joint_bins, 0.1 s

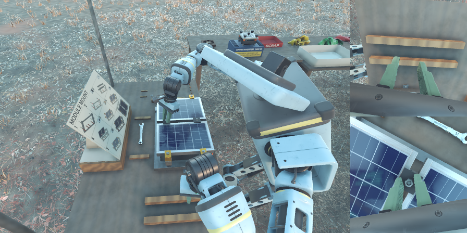R joints 132 36 -104 104 94 -68 18, 531 -119 933, 16 18 -97, 76 -64 0, 21. L joints 99 73 -51 132 99 -108 -31, 365 331 989, 1 0 -100, 100 1 1, 34. Torso joints 385. Base. Camera 405 607 1643, 8 -72 -69, -99 -10 0

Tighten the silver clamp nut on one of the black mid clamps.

128 120 127 118 135 117 124 49 128 128 128 128 128 128 128 79 128 128 128 128
